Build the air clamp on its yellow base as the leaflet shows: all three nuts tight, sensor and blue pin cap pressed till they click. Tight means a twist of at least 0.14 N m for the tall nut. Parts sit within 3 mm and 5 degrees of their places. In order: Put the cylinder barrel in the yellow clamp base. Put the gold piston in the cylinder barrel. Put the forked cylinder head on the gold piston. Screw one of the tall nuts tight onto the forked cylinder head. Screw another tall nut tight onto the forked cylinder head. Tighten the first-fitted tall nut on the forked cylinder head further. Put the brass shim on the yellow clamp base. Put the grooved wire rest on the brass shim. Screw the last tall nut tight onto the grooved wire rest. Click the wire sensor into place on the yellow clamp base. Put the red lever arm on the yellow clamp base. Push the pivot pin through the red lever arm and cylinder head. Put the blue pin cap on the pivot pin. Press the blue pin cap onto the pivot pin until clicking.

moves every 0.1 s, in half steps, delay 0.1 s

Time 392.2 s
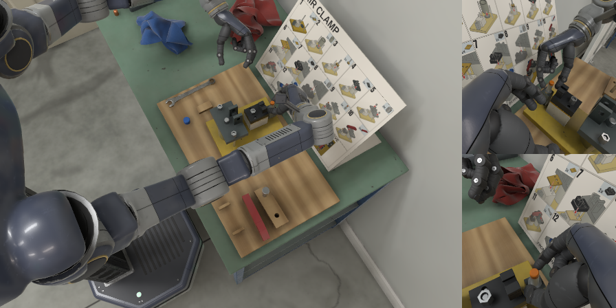C568 R525739381446582519534500594010t515529624i515566625m506542573r490539565l478540558e479691308 L497722407490564424401500514053t515487625i524419626m507419626r490460566l479461559e405681424

R509480493m500501501 L502492472502500500500
R516468486t500499500 L503488448504498501500t500495500i500505500m500506500
R519460476502502500500 L506484424508494501500t500495500i500506500m500505500
R520454458502504502500 L508484406512490504500t500496500e479500505
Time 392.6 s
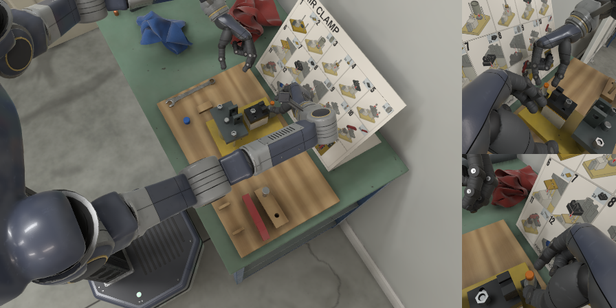C568 R527735380446582519534500594012t515528624i515566625m506544574r490540566l479539560e481690307 L498721401490565425401500513044t515483625i524424626m507425626r490460566l479461559e402682424

R516452436503508506500t500501500 L509484398514486504500t500499500i500501500m500502500e487488510
R513450419505514507500 L509488396516484502500t500494499i500503499m500504499r500500499e498482512
R508454410505516509500 L509492396520484503500t500498500i500501500m500500499r499500500
R504456408507516511500e489524476 L509494396520484503500i500501500r499500500
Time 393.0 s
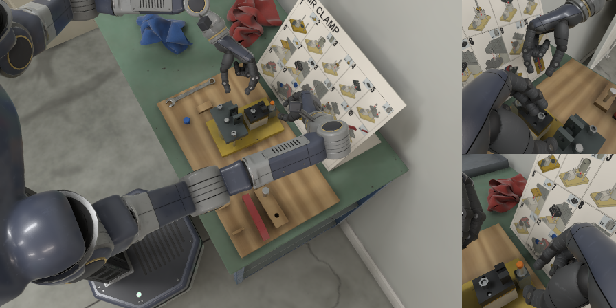C568 R531725368445580525540499591012t515528624i515566625m506544574r490540566l479539560e479695303 L500719380495573431400497503036t515479625i524428625m507429626r490460566l479461559e399681426

R504458408507516511500 L509498398520482503500r500500501
R502460405505516511500 L509502398520482505500
R500462405505516511500 L509504398520480505500
R500462405507516511500 L511506399522480503500
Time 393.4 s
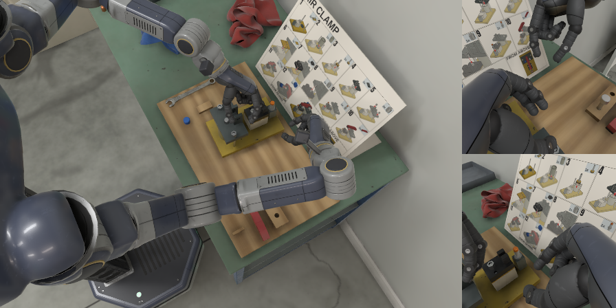C568 R532715348444574536552498585011t516529624i515566625m506544574r490540566l479539560e476701297 L502719358501582443401495491034t515478625i524429625m507428625r490460566l479461560e410670428

R501462403507514511500 L511510401522480501500
R499460403505514509500 L511514403522478501500
R499462403505514509500 L510520405522478503500
R500462407505510509500e518506440 L510528407522480503500e590506401
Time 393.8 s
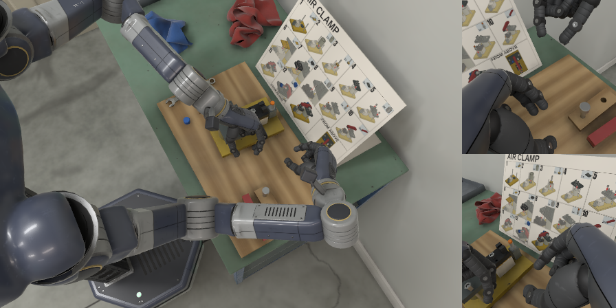C568 R532707327444569546562499578011t516529624i515566625m506544574r490540566l479539560e476703291 L505721336507591458403496475034t515478625i524429625m507428625r490460567l479461560e429673415

R501462413503508506500e518510408 L510536407522482503500e581500392
R499470427501506504500e511508413 L509544412520484503500e563508389
R497478449502502502500e508500437 L508552424514488502500e541514399
R497486473502500502500e507498463 L505552446510492501500e522516422
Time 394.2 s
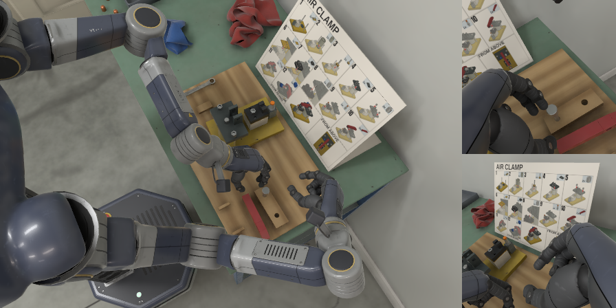C568 R532699308445565552568500573011t516529624i515566625m506544574r490540566l479539560e479705275 L508730316509596474408498461034t515478625i524429625m507428625r490460567l479461560e446674391

R497492494e504498484 L500544470e510514451
L500528488
L498510498500500498500
hold
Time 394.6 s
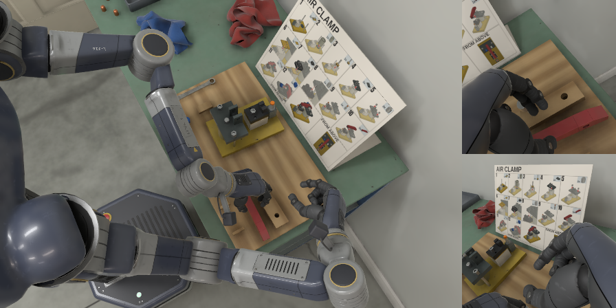C568 R532697305444564552568500573011t516529624i515566625m506544574r490540566l479539560e480705270 L509740308509597479409499458034t515478625i524429625m507428625r490460567l479461560e449677379

hold
hold
hold
hold
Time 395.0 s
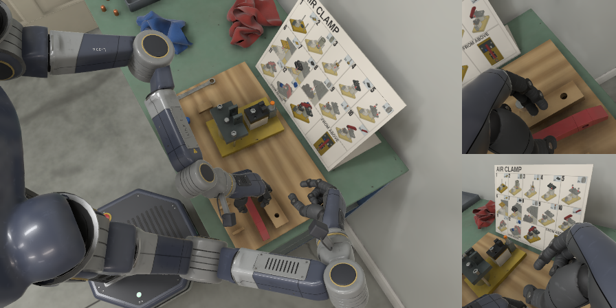C568 R532697304444564552568500573011t516529624i515566625m506544574r490540566l479539560e480705270 L509740308510597479409500458034t515478625i524429625m507428625r490460567l479461560e449677379

R497498506
hold
hold
hold
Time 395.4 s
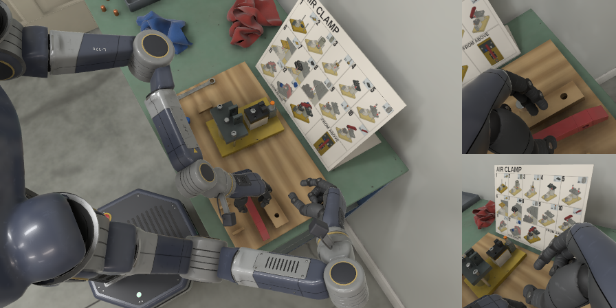C568 R532697305444564552568500573011t516529624i515566625m506544574r490540566l479539560e480705270 L509740308510597479409500458034t515478625i524429625m507428625r490460567l479461560e449677379

L499520496
L501540490
L503546490
L503546490
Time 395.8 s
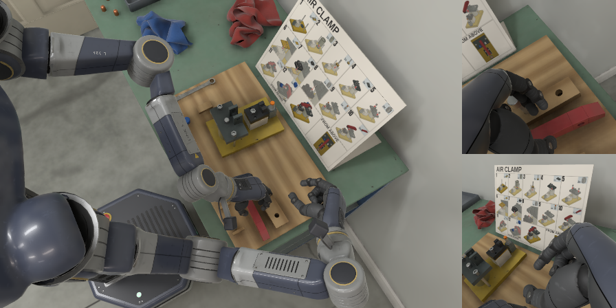C568 R532697305444564552568500573011t516529624i515566625m506544574r490540566l479539560e480705270 L509746306510597479409500458034t515478625i524429625m507428625r490460567l479461560e448679377

L501538492e499510480
L499526494
L498510498
hold
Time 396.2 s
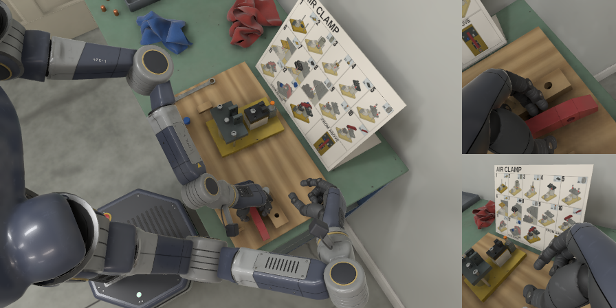C568 R532697305444564552568500573011t516529624i515566625m506544574r490540566l479539560e480705270 L510753304510597479409500458034t515478625i524429625m506430624r490460567l479461560e448682373

Lm500499501
hold
Lt500495500i500505500m500502501
Lt500494500m500504501
L498502502t500494500i500505500
L498500502t500494500i500506500m500505500
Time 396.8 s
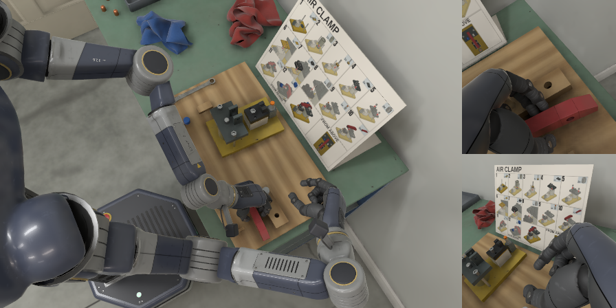C568 R532697305444564552568500573011t516529624i515566625m506544574r490540566l479539560e480705270 L510753305510597479409500458027t515474625i524432626m507432625r490460567l479461560e448682373

Lt500495500i500505500m500505500
Lt500495500i500506500m500506500
Lt499500500i500501500m500505500
Lt500493498i499504499m499503499r500500499
